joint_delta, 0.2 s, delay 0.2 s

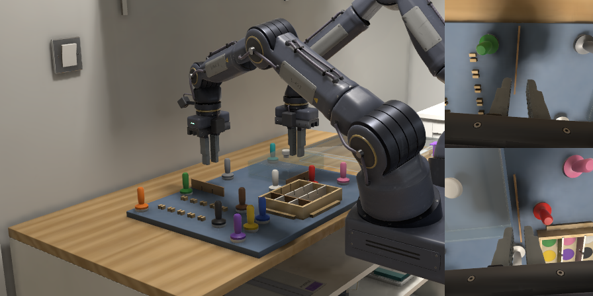R joints -20 44 -9 91 -17 51 113, 506 -111 110, 0 0 -100, -100 -3 0, 14. L joints -16 67 -9 47 -12 72 14, 645 80 109, 0 0 -100, -4 -100 0, 20. Torso joints 525. Base. Camera -535 1257 575, 67 -70 -25, -73 -69 -4

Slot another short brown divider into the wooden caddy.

R467550501487506476536500 L500500500501500499500500 B500500500
